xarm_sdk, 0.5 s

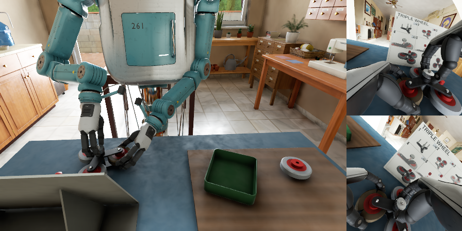R 422 -187 77, 0 1 -100, 99 -15 0, 38, tips 15 21 124, 24 73 125, 7 73 125. L 410 -126 28, 10 -82 -57, -99 -12 0, 73, tips 15 1 126, 24 -86 126, 6 -88 125. Base. Camera 904 -17 437, -87 12 -48, 14 99 -1
right.set_servo_cartesian([421.7, -187.1, 77.4, -179.8, -0.6, 81.6])
right.set_gripper_position(333)
right.move_thumb(15.0, 20.6, 124.4)
right.move_index(23.5, 73.2, 125.2)
right.move_middle(6.5, 73.1, 125.5)
left.set_servo_cartesian([410.2, -125.6, 27.6, 179.8, -55.3, -82.9])
left.set_gripper_position(645)
left.move_thumb(15.1, 0.7, 125.5)
left.move_index(23.7, -86.2, 125.7)
left.move_middle(6.5, -88.2, 125.5)
base.move(0.0, 0.0, 0.0)

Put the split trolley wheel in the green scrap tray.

right.set_servo_cartesian([421.3, -185.1, 77.8, -179.7, 0.0, 40.1])
right.set_gripper_position(332)
right.move_thumb(15.0, 20.3, 124.4)
right.move_index(23.8, 73.3, 125.5)
right.move_middle(6.8, 73.3, 125.6)
left.set_servo_cartesian([410.3, -125.5, 27.6, 179.7, -55.4, -82.9])
left.set_gripper_position(516)
left.move_thumb(15.8, -26.2, 125.6)
left.move_index(22.7, -73.0, 125.2)
left.move_middle(5.8, -75.3, 123.9)
